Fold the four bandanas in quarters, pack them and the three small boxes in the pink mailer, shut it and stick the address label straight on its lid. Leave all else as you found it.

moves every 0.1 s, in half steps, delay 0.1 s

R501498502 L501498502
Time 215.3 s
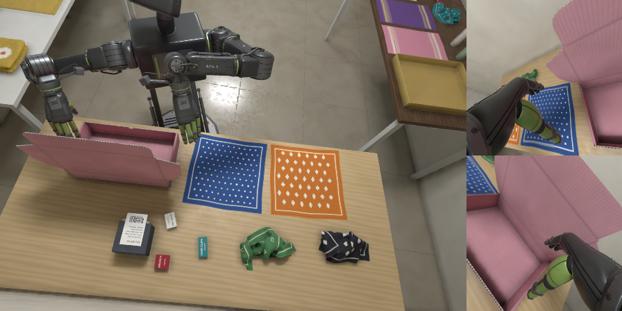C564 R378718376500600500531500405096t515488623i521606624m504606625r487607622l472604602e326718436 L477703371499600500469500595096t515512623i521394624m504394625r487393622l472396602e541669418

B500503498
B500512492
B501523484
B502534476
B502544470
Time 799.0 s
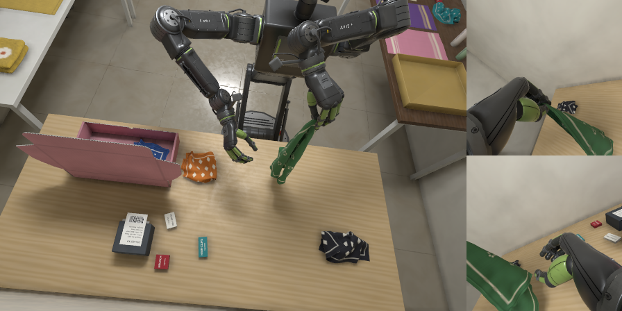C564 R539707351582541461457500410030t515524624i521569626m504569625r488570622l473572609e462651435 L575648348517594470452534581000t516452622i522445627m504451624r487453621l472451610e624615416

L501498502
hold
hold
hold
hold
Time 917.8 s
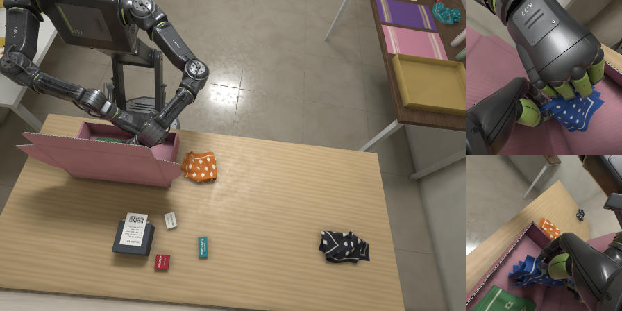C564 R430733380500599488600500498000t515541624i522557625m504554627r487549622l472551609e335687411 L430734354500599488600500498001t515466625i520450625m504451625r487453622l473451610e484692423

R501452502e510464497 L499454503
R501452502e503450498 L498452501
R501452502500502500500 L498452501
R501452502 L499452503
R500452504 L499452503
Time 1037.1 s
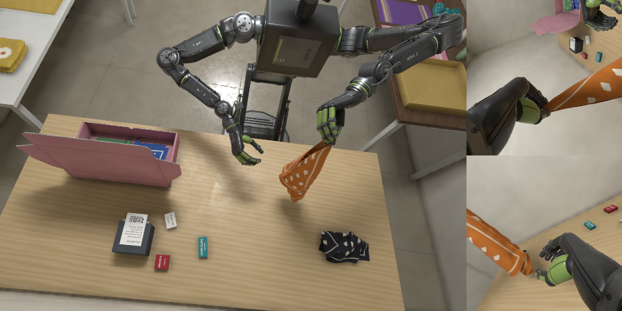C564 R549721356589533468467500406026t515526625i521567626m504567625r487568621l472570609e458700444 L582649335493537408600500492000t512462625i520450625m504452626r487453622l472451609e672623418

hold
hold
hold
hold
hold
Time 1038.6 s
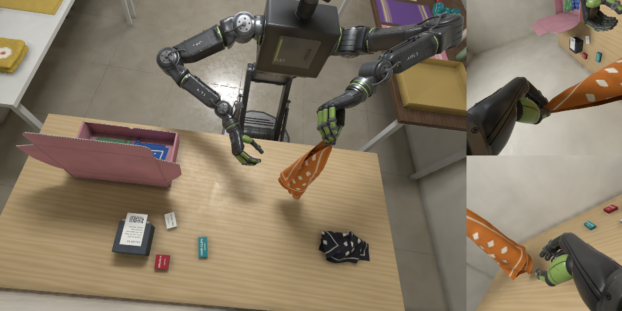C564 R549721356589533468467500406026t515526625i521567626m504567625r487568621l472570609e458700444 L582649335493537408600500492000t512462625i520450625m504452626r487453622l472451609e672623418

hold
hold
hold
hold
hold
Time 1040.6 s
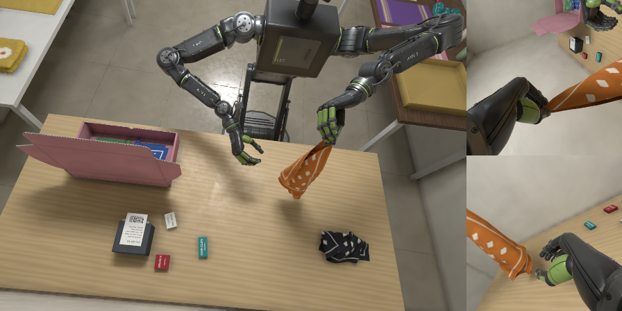C564 R549721356589533468467500406026t515527625i521567626m504567625r487568621l472570609e458700444 L582649335492537408600500492000t512462625i520450625m504452626r487453622l472451609e672623418

R504502495500498500500t500501500 L505498502500518500500
R506504494 L504500503500522500500
R507504492 L504500500500522500500
R508504493499498498500 L504498500500524500500
R506502494 L504496503500524500500
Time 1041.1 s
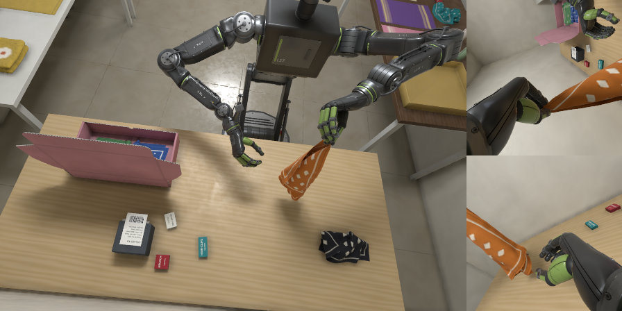C564 R550722354590532469468500405022t515528624i521565625m504565625r487566621l472568609e459702442 L582649335476538410597500474000t512462625i520450625m504452626r487453622l472451609e679636411

R505502493 L504498503500524500500
R505502493 L504498503500524500500
R506504494 L504498503498524501500
R506504494499498498500e504498491 L503496501498522501500e498536480
R505502493e504498491 L504498500500522500500
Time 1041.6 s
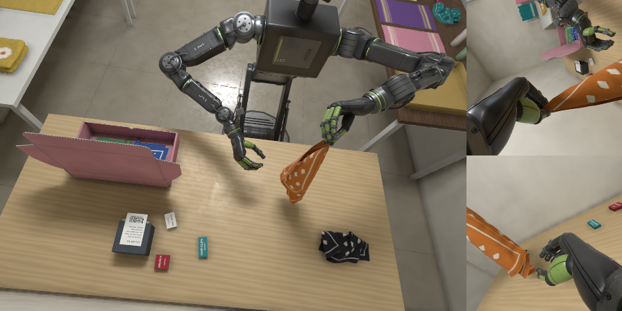C564 R552724352590531470469500405022t515528624i521565625m504565625r487566621l472568609e461703440 L582649335457537418589500454000t512462625i520450625m504452626r487453622l472451609e681650404

R503502494 L503498501500524500500
R504504495 L503498501500524500500
R506504494499498498500 L503496501500522500500
R506504494 L503498501500522500500
R505504493 L503498501500522500500
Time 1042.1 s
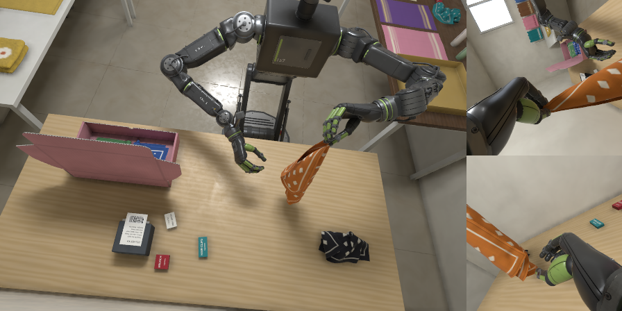C564 R553725349591530471470500405022t515528624i521565625m504565625r487566621l472568609e462704439 L583649335440537429577500436000t512462625i520450625m504452626r487453622l472451609e677657399

R505502493500498500500 L503498501500522500500
R506502494 L503498501500522500500e470520478
R506502494 L502498499500522500500
R505504493499500498500 L502498499500522500500e460518477
R503504494 L503496501500522500500
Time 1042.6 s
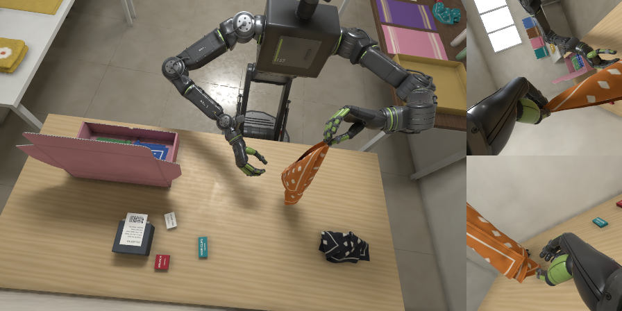C564 R554726347591529472471500404022t515528624i521565625m504565625r487566621l472568609e464705436 L583649335426537444561500421000t512462625i520450625m504452626r487453622l472451609e669662393

R503502496500498500500 L503498501500518500500
R503498498 L501496502500512500500
hold
L502498503
hold
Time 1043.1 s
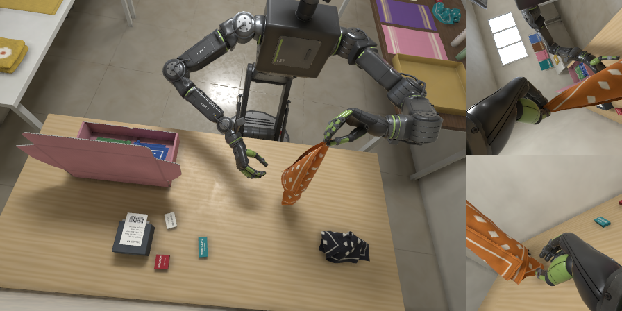C564 R555727346592529473472500404022t515528624i521565625m504565625r487566621l472568609e464706436 L582649335420537453551500414000t512462625i520450625m504452626r487453622l472451609e664662391

hold
hold
hold
hold
hold
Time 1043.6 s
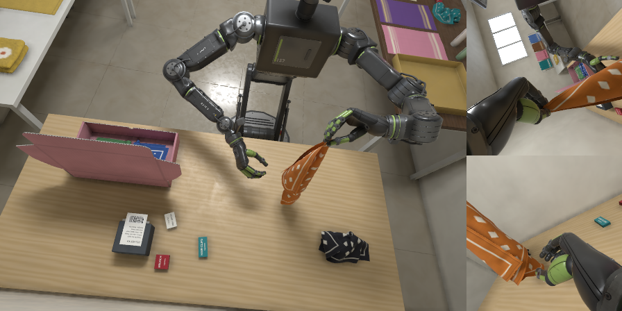C564 R555727346592529473472500404022t515528624i521565625m504565625r487566621l472568609e464706436 L583649335420537453551500414000t512462625i520450625m504452626r487453622l472451609e665662391

hold
hold
hold
hold
hold
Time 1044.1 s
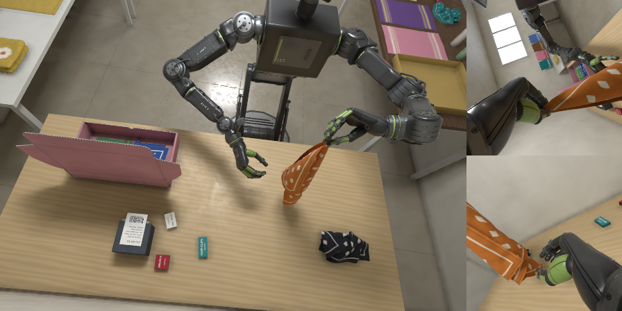C564 R555727346592529473472500404022t515528624i521565625m504565625r487566621l472568609e464706436 L583649335420537453551500414000t512462625i520450625m504452626r487453622l472451609e665662391

hold
hold
hold
hold
hold
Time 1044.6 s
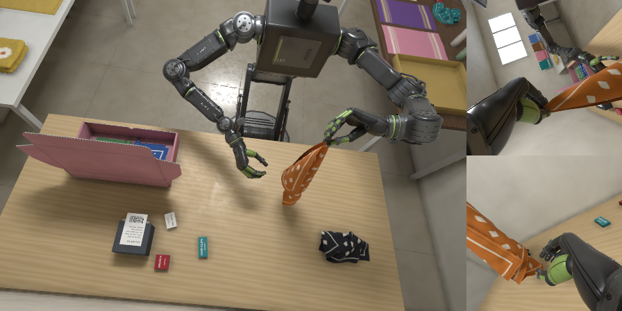C564 R555727346592529473472500404022t515528624i521565625m504565625r487566621l472568609e464706436 L583649335420537453551500414000t512462625i520450625m504452626r487453622l472451609e665662391

hold
hold
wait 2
R503498501499496498500 L501498506500504500500
R504498500499492498500 L500498509498508501500
R504498500500488500500 L501498511498510501500e484510493
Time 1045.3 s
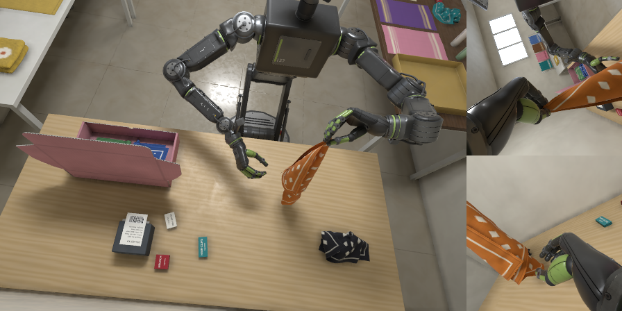C564 R555727346593528475474500403022t515528624i521565625m504565625r487566621l472568609e464706435 L583649335419537454549500413000t512462625i520450625m504452626r487453622l472451609e664662391

R506498499501484502500 L502498515498512501500e481514490
R505498497500484500500 L502498515501512502500
R506498499500484500500 L502498515501512502500
R506496499500484500500 L502496515498512501500
R505496497500484500500 L502498515498514501500
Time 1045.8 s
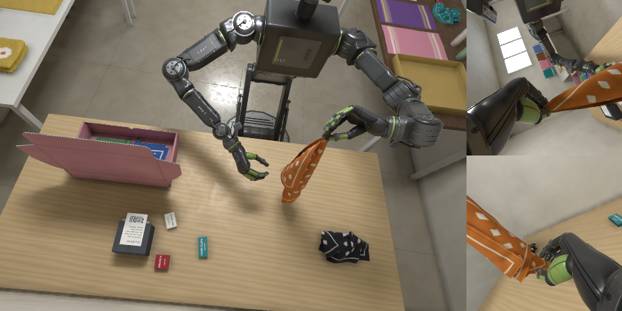C564 R557727345595528490490500401022t515528624i521565625m504565625r487566621l472568609e465698430 L582649339414536464539500408000t512462625i520450625m504452626r487453622l472451609e660664390

R506498499500482500500 L502498515499514503500
R506498499500482500500 L502500515501512502500
R506498499501484502500 L502498515500512500500
R506496499499486503500 L502498515498512501500
R506496499498488501500 L501498513498510501500
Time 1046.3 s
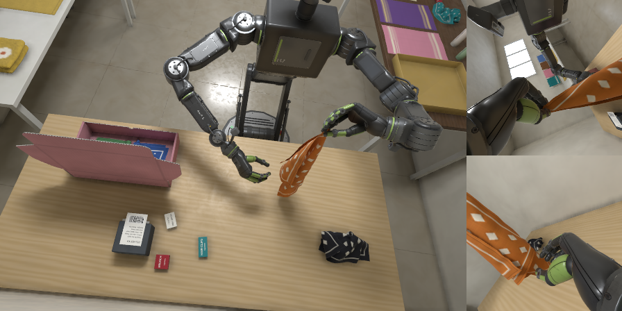C564 R558727345596529504504500400022t515528624i521565625m504565625r487566621l472568609e467693425 L582649342410535474528500404000t512462625i520450625m504452626r487453622l472451609e658664389

R504498500500490500500 L501498511500508500500
hold
hold
hold
hold
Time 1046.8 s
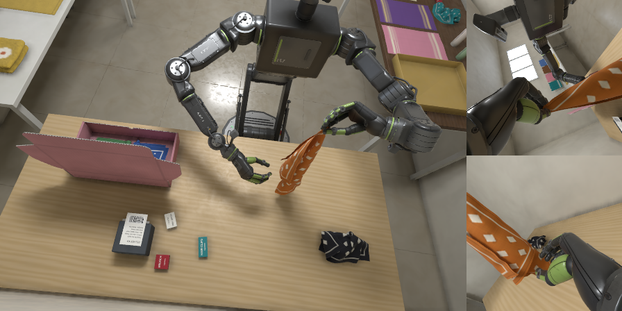C564 R558727344595529509510500400022t515528624i521565625m504565625r487566621l472568609e468691423 L582649344409535478524500403000t512462625i520450625m504452626r487453622l472451609e656664389

hold
hold
hold
hold
hold
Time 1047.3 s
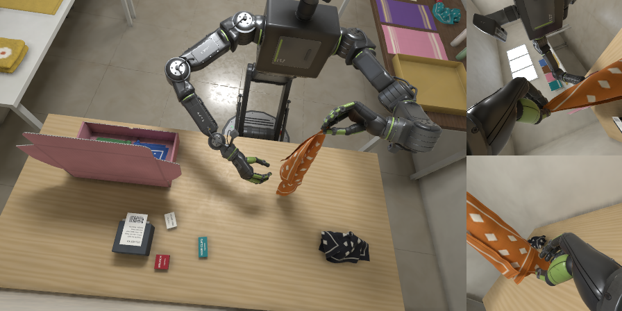C564 R558727344595529509510500400022t515528624i521565625m504565625r487566621l472568609e468691423 L582649344409535478524500403000t512462625i520450625m504452626r487453622l472451609e656664389

hold
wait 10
R507496505500498500500t500503499r500499500l500499500
R515494510t500507499i500498500m500499500
R523492512499496503500t500502499i500501500m500499500
R526490513499494503500t500506499i500498500m500498500
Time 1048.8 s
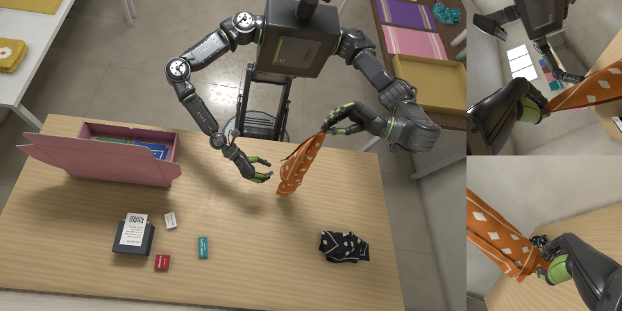C564 R561727346595529511512500401017t515532624i521564625m504565625r487565621l472567609e469690422 L582649344409535478524500403000t512462625i520450625m504452626r487453622l472451609e656664389

R528490514499494503500t500497501i500500501m500500501
R528492514500494504500
R529490516500494504500
R528490517499494503500m500500499 L500498504
R522492511
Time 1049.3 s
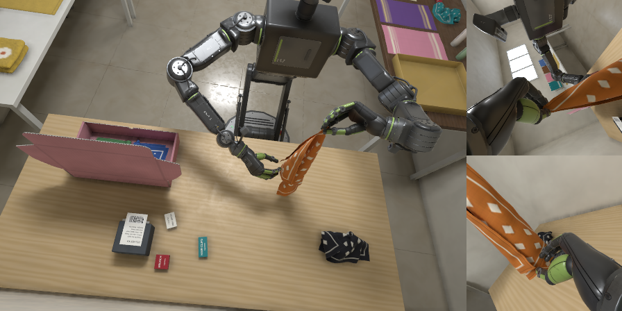C564 R568725349593532516517500401020t515530624i521564626m504565626r487565621l472567609e470687420 L582649344409535478524500403000t512462625i520450625m504452626r487453622l472451609e656664389

R516494507499498503500
hold
R502496503
hold
hold
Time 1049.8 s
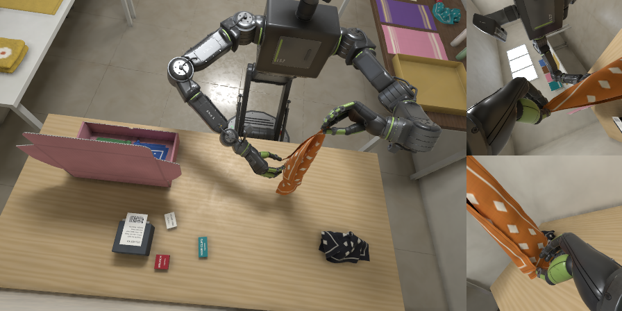C564 R570724351593533517518500402020t515530625i521564626m504564625r487565621l472567609e471686418 L582649344409535478524500403000t512462625i520450625m504452626r487453622l472451609e656664389

hold
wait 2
R502498503t500502500i500498500r500499500l500499500
R504498507t500504499i500496499r500493500l500493500
R508498510t501510497i500493498m500498499
R510498510t501514495i500492497m500496499
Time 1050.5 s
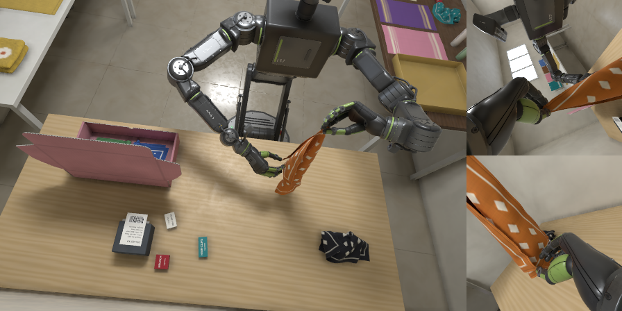C564 R571724351593533517518500402013t515534624i521560625m504564625r487560622l472562609e471686419 L582649344409535478524500403000t512462625i520450625m504452626r487453622l472451609e656664389

R514498513t501511497
R516498512t500505499m500498500
R517500509l500499500
R517500509t500499501i500500501r500499500
R517502506t500497501i500501501r500498500l500498500
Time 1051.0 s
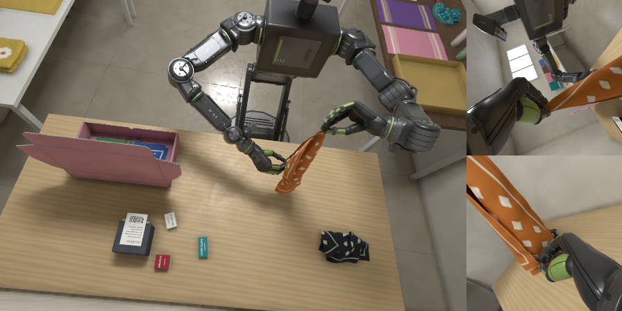C564 R574725353593533517518500402000t516543621i521556623m504561624r487558621l472560609e472687418 L582649344409535478524500403000t512462625i520450625m504452626r487453622l472451609e656664389

R516504505t500496502i500501501
R516504505t499495502m500500501r500498500
R514504504i500501501m500501501
R511502503t500497501m500500501l500499500
R505500502r500499500l500498500
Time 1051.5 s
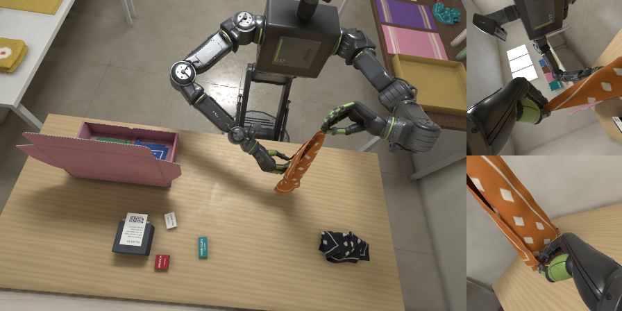C564 R578726354593533517518500402006t515538624i521557625m504561625r487555621l472558609e473689417 L582649344409535478524500403000t512462625i520450625m504452626r487453622l472451609e656664389

hold
Rm500499500r500499500
hold
hold
hold
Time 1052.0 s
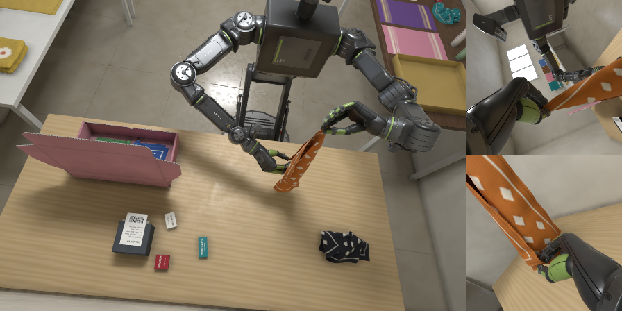C564 R579726354593533517518500402007t515536624i521557625m504560625r487554621l472556609e474689416 L582649344409535478524500403000t512462625i520450625m504452626r487453622l472451609e656664389

hold
hold
hold
hold
hold
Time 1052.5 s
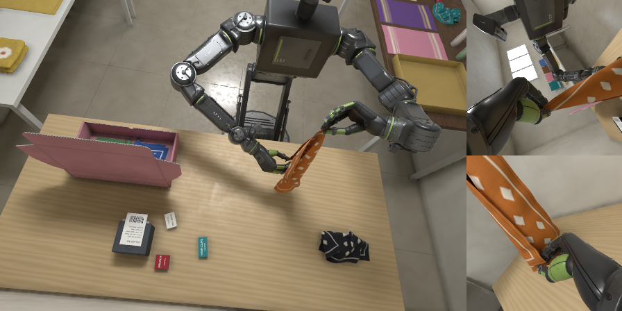C564 R579726354593533517518500402007t515536624i521557625m504560625r487554621l472556609e474689416 L582649344409535478524500403000t512462625i520450625m504452626r487453622l472451609e656664389

hold
hold
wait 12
R506496503
R509496504
R506496503
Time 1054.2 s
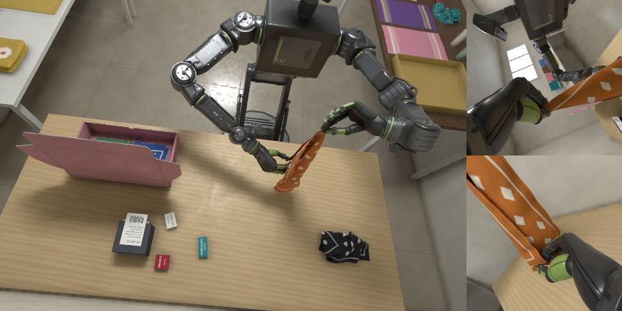C564 R579726354593533517518500402007t515536624i521557625m504560625r487554621l472556609e474689416 L582649344409535478524500403000t512462625i520450625m504452626r487453622l472451609e656664389

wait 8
Rt500503499i500498499m500499499
Rt500508498i500495499m500498499
Rt501514496i500493498m500496499
Rt501512496m500497499
Rt501509496i499494498m500497499r500498500l500499500
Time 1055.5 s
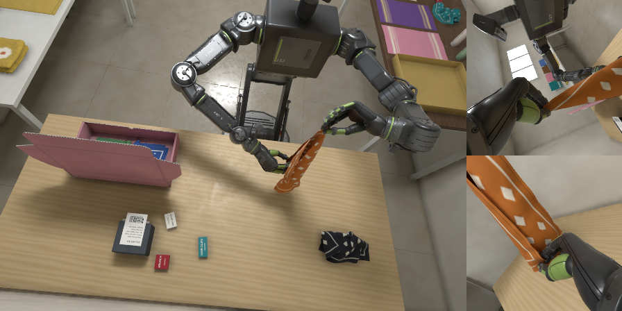C564 R580726354593533517518500402000t515543622i521554624m504558624r487554621l472556609e474689416 L582649344409535478524500403000t512462625i520450625m504452626r487453622l472451609e656664389

Rt501509497l500498500
hold
Rm500499500
Ri500492497m500499500r500499500l500499500
Rm500499500
Rt501509496m500499500
Rl500499500
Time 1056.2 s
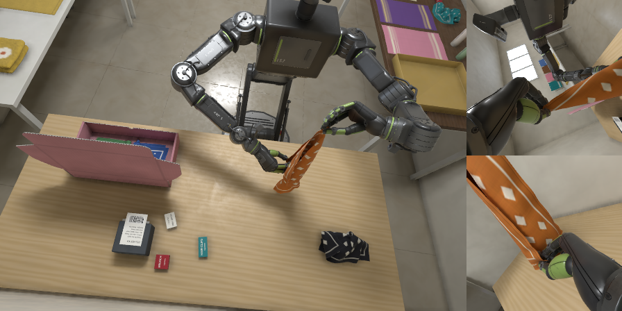C564 R580726354593533517518500402000t515545622i521555625m504554623r487552621l472554609e474689416 L582649344409535478524500403000t512462625i520450625m504452626r487453622l472451609e656664389

hold
hold
hold
hold
hold
hold
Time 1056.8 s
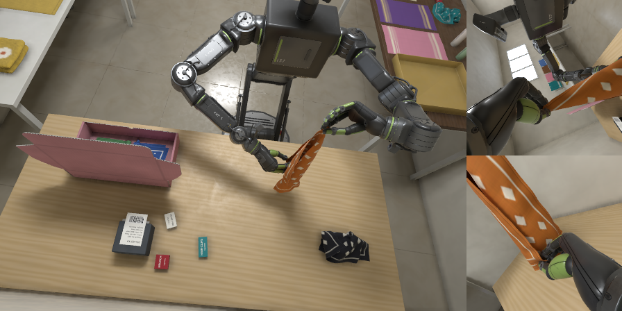C564 R580726354593533517518500402000t515545622i521555625m504554624r487552621l472553609e474689416 L582649344409535478524500403000t512462625i520450625m504452626r487453622l472451609e656664389

hold
R499496503500504500500 L502500503500494500500
R497494504500508500500 L503500505502486499500
R496492505499512503500 L507500508503478496500e532522505
R494490506499516503500 L508500510504474495500e536522507
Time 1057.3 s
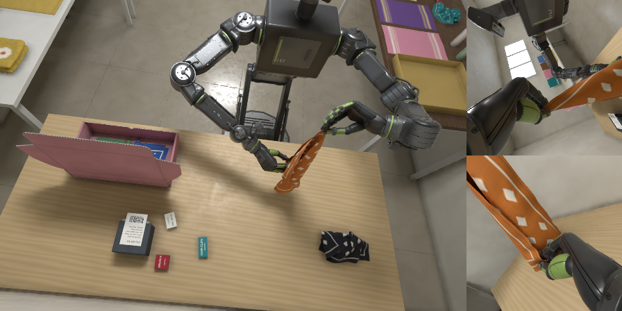C564 R579725354593534513514500401000t515545622i521555625m504554624r487552621l472553609e473690417 L582649344411536472531501405000t512462625i520450625m504452626r487453622l472451609e659665389

R493490504499518503500 L508500510504474495500
R490490503499518503500 L507500508504474495500
R491488505501516502500 L505500509504472495500
R491488505501516502500 L505502509504472495500
R490488503499518503500 L507502508503472494500
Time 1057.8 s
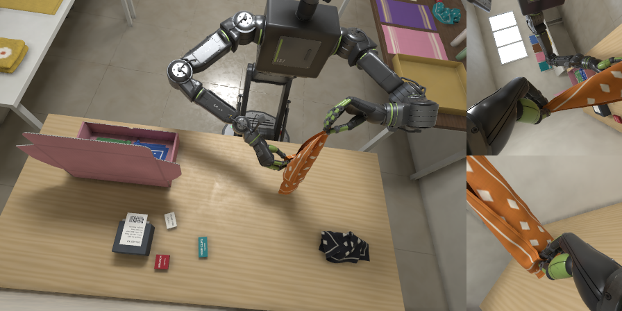C564 R577723354593536498498501400000t515545622i521555625m504554624r487552621l472553609e470691420 L584650345423542451555502416000t512462625i520450625m504452626r487453622l472451609e670669393

R490490503499518503500 L507502508503472494500
R489488504499516503500 L507502508504474495500
R489488504499516503500 L506504506504474495500
R489486504499518503500e498494501 L504504507503472494500
R490488506501518502500e500496500 L504504507503472494500
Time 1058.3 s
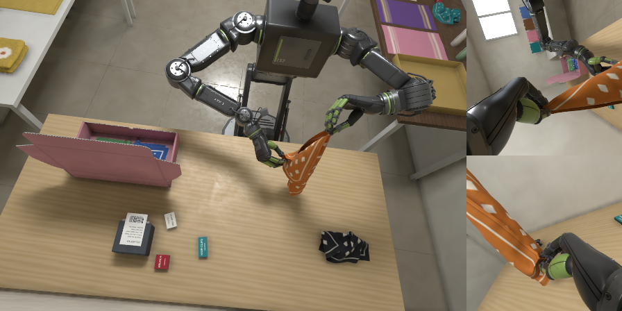C564 R573720354590539481479500402000t515545622i521555625m504554624r487552621l472553609e468692423 L587652345443549434576501435000t512462625i520450625m504452626r487453622l472451609e680666398

R489486504501516502500 L507504508504472495500
R489488504500516504500 L507504508506472494500e517474518
R488486502499510507500 L507504505509474500500e513476516
R488484502498504508500 L507504505512476505500
R485484502497500511500 L507506505514476508500
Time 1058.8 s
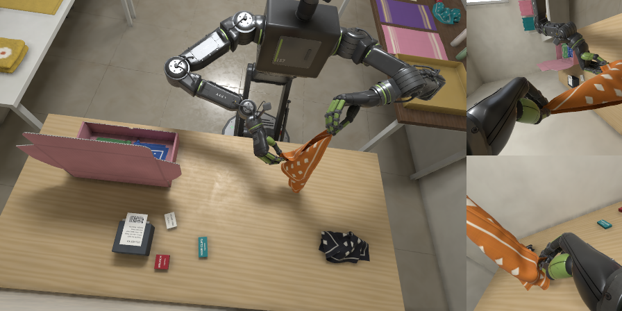C564 R569717354585543471469499405000t515545622i521555625m504554624r487552621l472553609e468690423 L589654346462555426590504457000t512462625i520451625m504452626r487453622l472451609e685660403

R483484503498500513500 L507506505514476508500
R483484503498500513500 L507506505514476508500
R483484503500498512500 L507508505514478508500
R482484501500498512500 L509510504514478508500
R480482502497500511500 L509508504514476508500
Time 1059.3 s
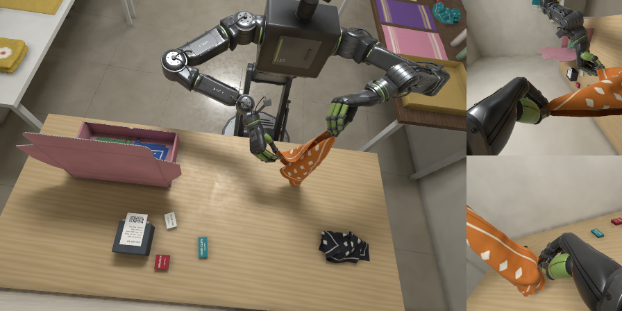C564 R565714354581552471470494405000t515545622i521555625m504554624r487552621l472553609e466684425 L591657346472562426596515477000t512462625i520451625m504452626r487453622l472451609e687659405

R480482502497500511500 L510508506514476508500
R480482502498498513500e492466507 L510510506515476510500
R481482503500498512500 L509510504512476509500
R481480503500500512500 L509510504512476509500
R481482503498500513500 L509510504514476508500e504488507
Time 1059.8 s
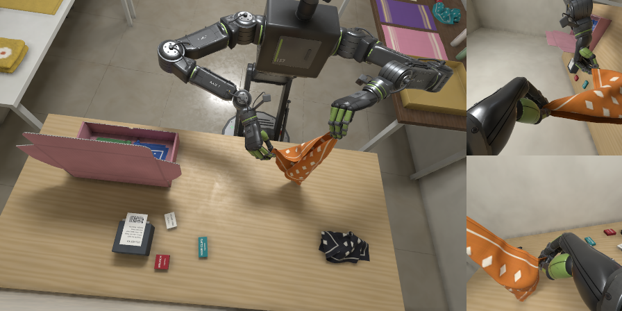C564 R559710355574560471472489405000t515545622i521555625m504554624r487552621l472553609e463675428 L594660347484570430596526504000t512462625i520451625m504452626r487453622l472451609e690657408

R480480502497498511500 L509510504514476508500
R480480502497498511500 L509508504514476508500
R480480502498500513500 L509510504517476509500
R481478503498500513500 L507508505515476510500
R483478503500500512500 L509510504514476508500
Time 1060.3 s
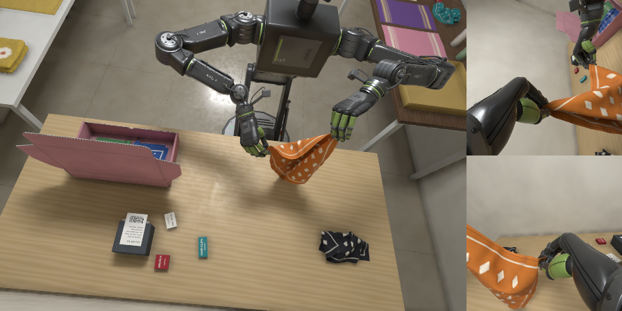C564 R553705355567568470474483405000t515545622i521555625m504554624r487552621l472553609e461669431 L597664348492578438590532530000t512462625i520451625m504452626r487453622l472451609e690655409

R483478503499500514500 L509510504512476509500
R483476503498500517500 L508508502510476510500
R486476503499500519500 L508508502509476511500
R487476505500500521500 L509508504509476511500
R487474505498500522500e508464502 L510510506509476511500
